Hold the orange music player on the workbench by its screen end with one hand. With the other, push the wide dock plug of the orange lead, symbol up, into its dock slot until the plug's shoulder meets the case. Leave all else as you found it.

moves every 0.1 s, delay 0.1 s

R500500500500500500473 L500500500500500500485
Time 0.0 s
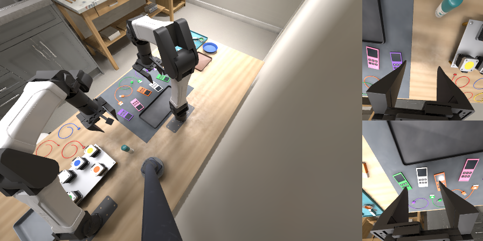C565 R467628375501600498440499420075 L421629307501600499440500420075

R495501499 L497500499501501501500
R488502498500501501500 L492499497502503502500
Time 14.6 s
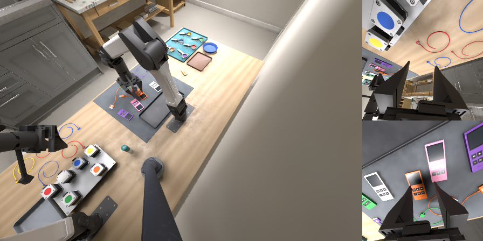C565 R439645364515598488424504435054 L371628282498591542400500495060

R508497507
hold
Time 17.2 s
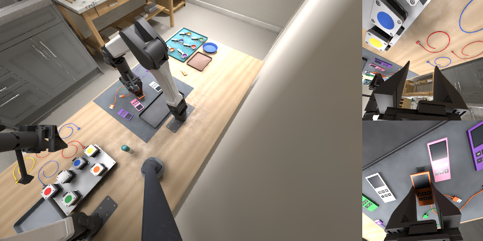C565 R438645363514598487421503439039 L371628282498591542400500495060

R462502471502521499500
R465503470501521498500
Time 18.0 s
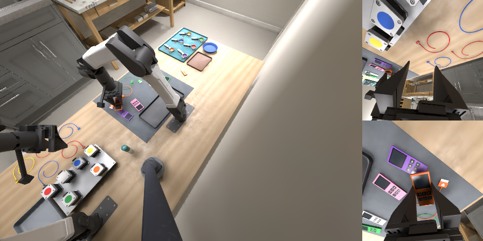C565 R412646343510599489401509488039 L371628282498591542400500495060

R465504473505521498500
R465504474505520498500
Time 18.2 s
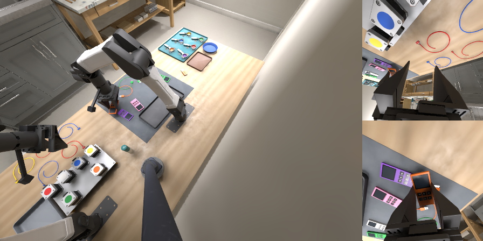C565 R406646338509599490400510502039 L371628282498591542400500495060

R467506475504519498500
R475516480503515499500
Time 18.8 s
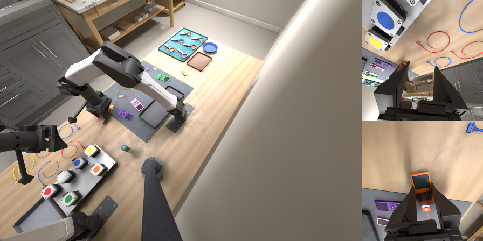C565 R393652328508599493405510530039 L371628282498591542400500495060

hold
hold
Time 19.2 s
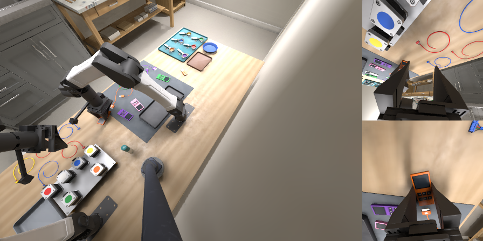C565 R392654328508599493405510530039 L371628282498591542400500495060

hold
R502507499
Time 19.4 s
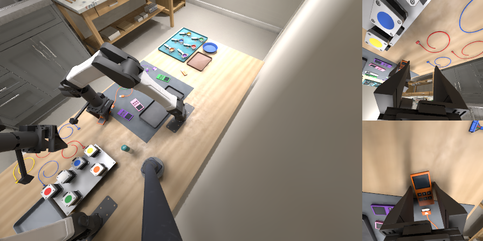C565 R392654328508599493405510530056 L371628282498591542400500495060

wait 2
R500495500500500500500 L503504506501502499500
R499484501498500501500 L506507513503505499500
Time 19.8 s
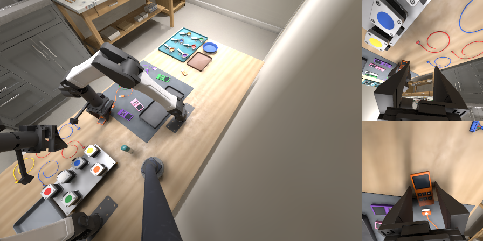C565 R392654328508599493405510530056 L371628282498591542400500495060

R501480506494500503500 L509511524506508498500
R503480514489501506500 L513514536508511498500
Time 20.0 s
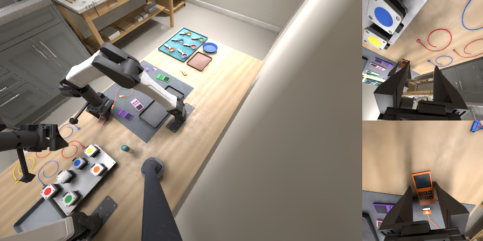C565 R393653328509599491405512530056 L372629285500589545400501498060

R506482524484502508500 L517516548510514498500
R509486529481502509500 L519515556512516499500
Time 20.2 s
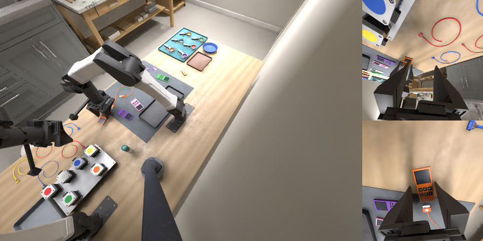C565 R394651331506598483405511530056 L374631292504587550400502505060

R512492529479502508500 L519514560514516499500
R514497527478502506500 L518514561515516499500
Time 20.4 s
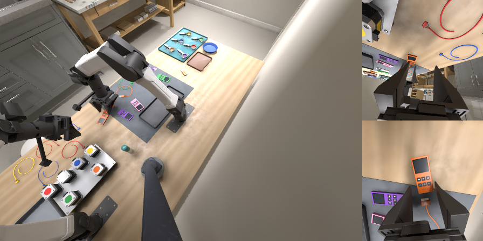C565 R395649336501596471405510530056 L378634301510583555401502514060

R512495526480502506500 L518517554512512499500
R508496524483502506500 L518520543508508499500
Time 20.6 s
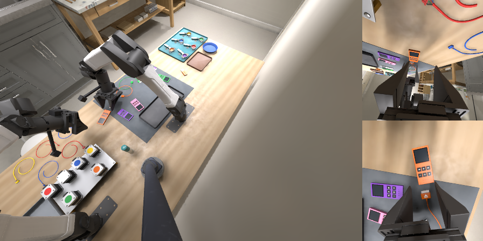C565 R398648342497591459405510530056 L381637312516578561403501523060

R507500518487501504500 L514521527503504499500
R505503512490501502500 L509520514500501500500
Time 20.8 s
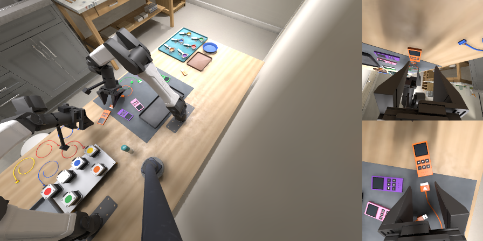C565 R399646346493587451405509530056 L384641318518575563404500527060

L504513507
hold
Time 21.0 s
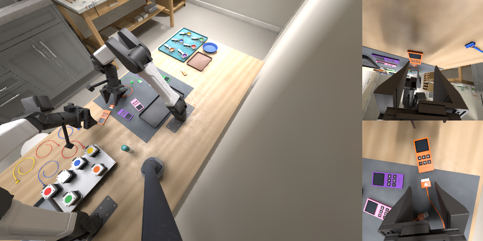C565 R401647347492584446405511530056 L385644320518576563404500527060

hold
hold
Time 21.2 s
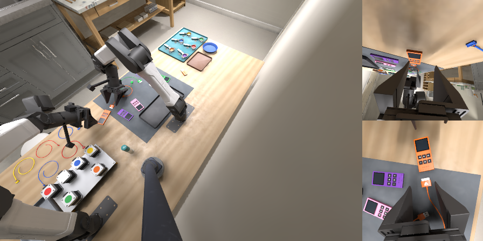C565 R401647348492584446405511530056 L385644321518575564404500527060

R496500500498500501490 L507504501500498499500
R495502499496500502500 L512504501501496499500
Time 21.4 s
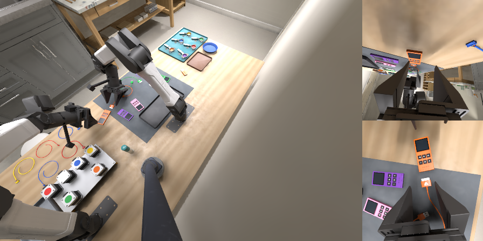C565 R401647348492584446405511530054 L385644321518575564404500527060

R493507499495500502500 L517514500500495499500
R493513499496500502500 L518521499500495498500
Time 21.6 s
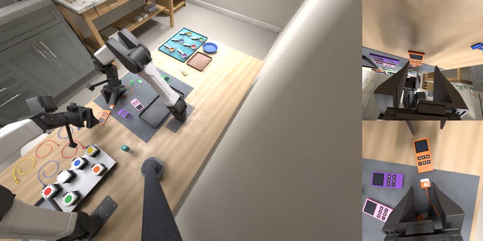C565 R400647348491582444405510530046 L387646321517575564403501525060

R496516500497500501500 L513519500
R500515499497500500500 L507514502501498499500
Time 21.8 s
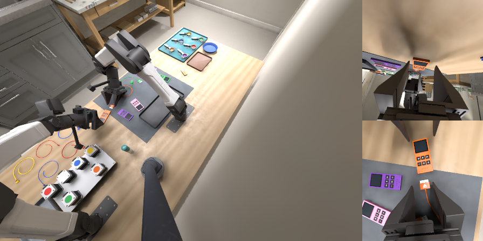C565 R399649347491581443405511530046 L390650320516575564402502522060

R502511498 L503511501
L502510499499499500500
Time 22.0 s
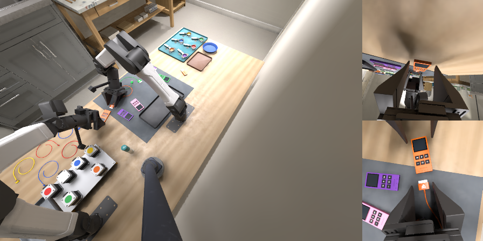C565 R399651347491581442405511530046 L391650321516574566402502521060

R501506499
hold
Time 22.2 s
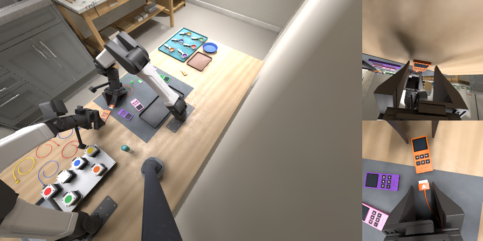C565 R399651347491581442405511530046 L391651321515574566402502521060

R501506499499500500460 L503507498498500499460
R501506499499500500460 L503507498498500499460
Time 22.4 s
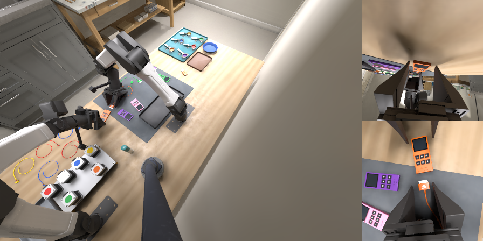C565 R399651347491581442405511530045 L391651321515574566402502521060

R501506500499500500465 L503507498498499500460
R500506501499500500500 L503507498498499500490
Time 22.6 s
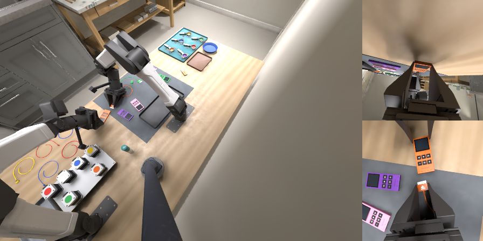C565 R399651347491581441405511530025 L391651321515574566402502521039

L502507498498500500490
L502507498498500500490
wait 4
R497502499501501500500 L503514492495500499500
R495498497503501500500 L504520486492499499500
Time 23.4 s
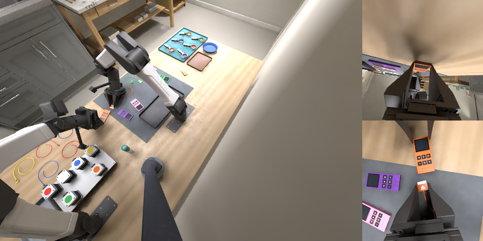C565 R399651347492581441405511529025 L391651321515574566402502521039

R494497497 L505526481489499498500
R494496497504501501500 L506531476487499498500
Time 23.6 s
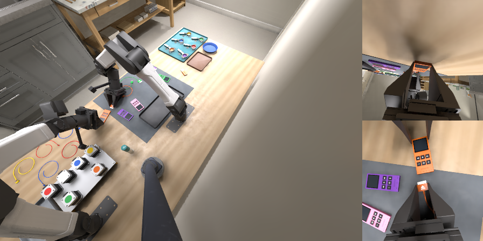C565 R399651346492581442406512531025 L391651321515574566402502521039

R493496497504501501500 L506532475486499498500
R493495497504501501500 L506532475
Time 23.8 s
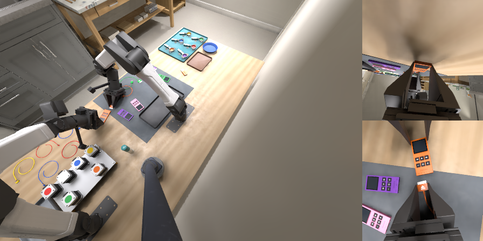C565 R398651346491582443406512532025 L391651321515574565402502521039

R494495497
R494494498503501501500
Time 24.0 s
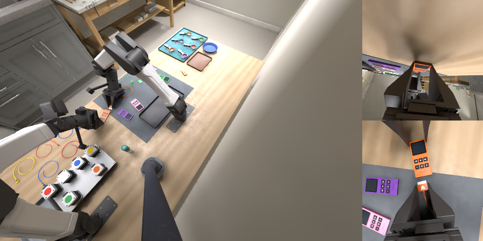C565 R397652345492582444406513532025 L391651321515574565402502521039

R494494498504501501500
R494494498504501501500
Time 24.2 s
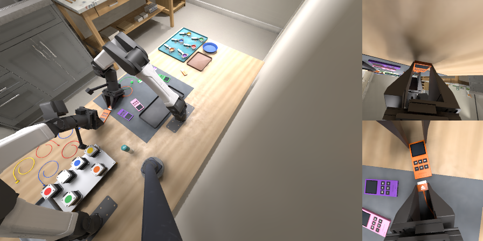C565 R397652344492582444406513533025 L391651321515574565402502521039

R495494499503501501500
hold
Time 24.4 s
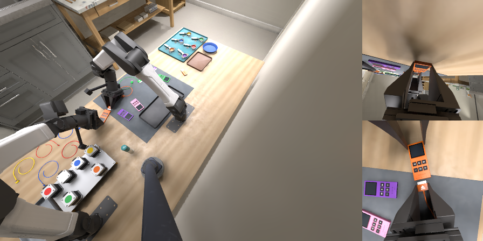C565 R396651344492583445407513534025 L391651321515574565402502521039

hold
R497494498501499503500
R498494496499498504500
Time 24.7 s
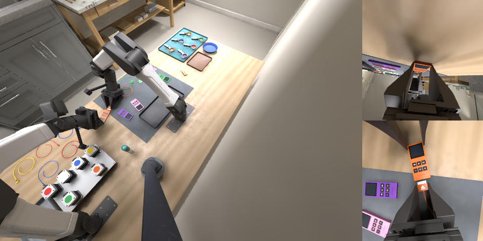C565 R396651344492583445407513534025 L391651321515574565402502521039

hold
R499494497
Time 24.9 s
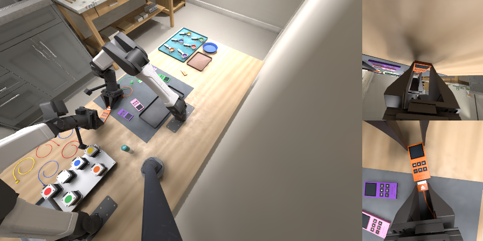C565 R396651344491583445406512533025 L391651321515574565402502521039

R499495498500499502500
R499495498
hold
R501497498500499500500
R503499499501499499500
R503499499
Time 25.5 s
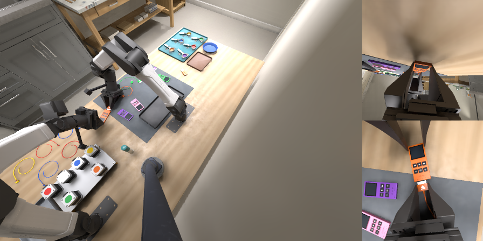C565 R396651343491583444406512533025 L391651321515574565402502521039

hold
hold
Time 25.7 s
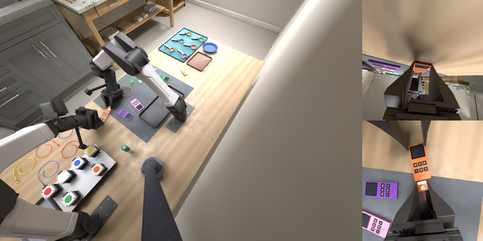C565 R396651344492583445406513533025 L391651321515574565402502521039

R501499496500499500500
R500499493499498500500
R500497491498498500500
